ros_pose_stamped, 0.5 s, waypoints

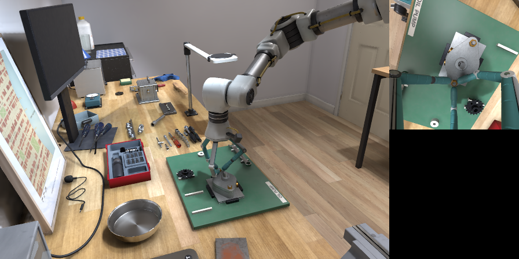R 523 -386 38, 0 0 -100, 99 -16 0, 17, tips 0 -15 167, 13 8 167, -13 7 168. Base. Camera 834 381 605, -26 -86 -43, -95 32 -5
pose: {position: {x: 0.5235, y: -0.3856, z: 0.0385}, orientation: {x: 0.763, y: 0.647, z: 0.002, w: 0.001}}
gripper: {position: 0.0174}
thumb: {thumb_x: 0.0000, thumb_y: -0.0147, thumb_z: 0.1674}
index: {index_x: 0.0131, index_y: 0.0076, index_z: 0.1671}
middle: {middle_x: -0.0135, middle_y: 0.0074, middle_z: 0.1676}
base: {forward: 0.0000, left: 0.0000, turn_left: 0.000}

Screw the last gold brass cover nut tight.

pose: {position: {x: 0.5227, y: -0.3863, z: 0.0383}, orientation: {x: 0.764, y: 0.645, z: 0.002, w: 0.000}}
gripper: {position: 0.0078}
thumb: {thumb_x: 0.0000, thumb_y: -0.0098, thumb_z: 0.1675}
index: {index_x: 0.0091, index_y: 0.0056, index_z: 0.1671}
middle: {middle_x: -0.0084, middle_y: 0.0054, middle_z: 0.1678}
